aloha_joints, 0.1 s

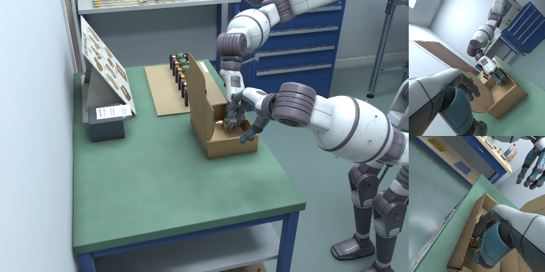R joints 68 37 -68 92 74 -62 -40, 699 -71 916, 17 -15 -97, 10 99 -14, 33, tips 22 37 152, 34 86 154, 8 93 154. L joints 46 25 -10 86 83 -83 -75, 757 184 1050, 34 -35 -87, 1 93 -37, 62, tips 21 -17 153, 34 -99 154, 9 -99 154. Torso joints 553. Base. Camera 1107 1102 1656, -22 -81 -55, -96 26 0
[0.798, 0.441, -0.166, 1.506, 1.448, -1.451, -1.306, 0.52, 0.021, -0.017, 0.153, 0.034, -0.099, 0.154, 0.009, -0.099, 0.154, 1.179, 0.641, -1.193, 1.609, 1.293, -1.086, -0.705, 0.28, 0.022, 0.037, 0.152, 0.034, 0.086, 0.154, 0.008, 0.093, 0.154, 0.553, 0.000, 0.000, 0.000]

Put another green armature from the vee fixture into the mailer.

[0.798, 0.441, -0.166, 1.507, 1.447, -1.451, -1.306, 0.52, 0.021, -0.017, 0.153, 0.034, -0.099, 0.155, 0.009, -0.099, 0.154, 1.201, 0.651, -1.181, 1.649, 1.300, -1.119, -0.672, 0.28, 0.022, 0.035, 0.152, 0.034, 0.086, 0.154, 0.008, 0.093, 0.153, 0.553, 0.000, 0.000, 0.000]
